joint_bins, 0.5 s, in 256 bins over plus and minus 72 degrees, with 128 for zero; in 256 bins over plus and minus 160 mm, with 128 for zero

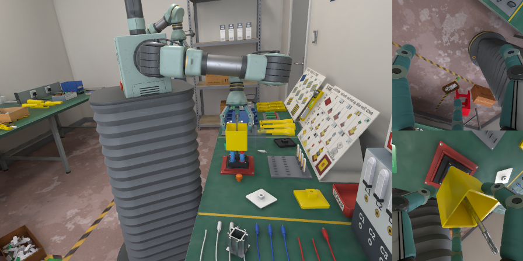R joints 81 30 -96 121 -137 126 -12, 352 -162 167, -16 -28 -95, -47 -82 33, 89, tips 0 -49 147, 48 24 147, -49 25 147. L joints 151 82 -116 116 -136 158 -91, 304 451 432, 0 0 -100, 50 -87 0, 142, tips 0 82 147, 71 -41 147, -71 -41 147. Torso joints 430. Base. Camera -86 -995 532, 27 89 -37, 94 -32 -8

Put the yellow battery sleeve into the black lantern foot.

120 127 125 123 121 124 128 134 128 128 128 128 128 128 128 128 128 127 128 128 128 128 127 129 255 128 128 128 128 128 128 128 128 128 129 128 128 128
